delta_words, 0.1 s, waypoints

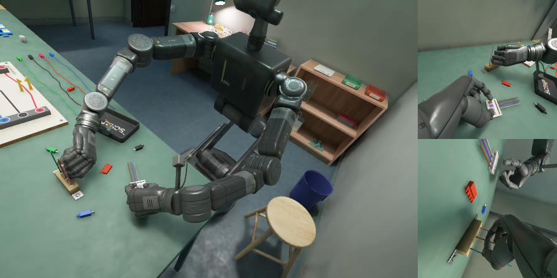R -283 543 347, -56 45 -69, 78 1 -63, 0, tips 17 41 106, 19 54 108, 7 44 68, -10 40 60, -21 40 54. L -76 557 350, -27 67 69, 91 -6 41, 5, tips 12 -28 123, 23 -58 124, 5 -37 71, -9 -35 64, -20 -35 59. Base. Camera 597, 16 66 73, 97 -24 0

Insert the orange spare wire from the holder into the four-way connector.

R right 1 up 22 tipaway 0t504520486i505481485m500500497r500501498l500501498 L away 1 tipaway 0 open 1t501499501i499500500m500500500r500500500l500500500 B500500500
